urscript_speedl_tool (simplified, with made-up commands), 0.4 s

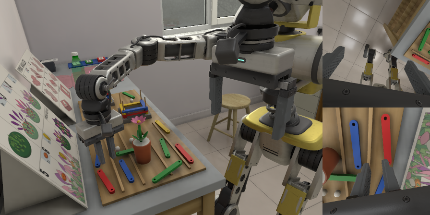R -181 398 535, -1 100 2, -77 1 -64, 21. L 128 202 358, 0 100 0, -62 0 78, 110. Base. Camera 1355, -3 43 90, 100 7 0

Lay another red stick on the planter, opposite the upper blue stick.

right: speedl(in_tool([0.051, 0.052, 0.039, -0.01, 0.04, 0.22]), a=5)
right: rq_move(205)
left: speedl(in_tool([0.000, 0.000, 0.000, 0.00, 0.00, 0.00]), a=5)
left: rq_move(0)
set_base([0.000, 0.000, 0.000])
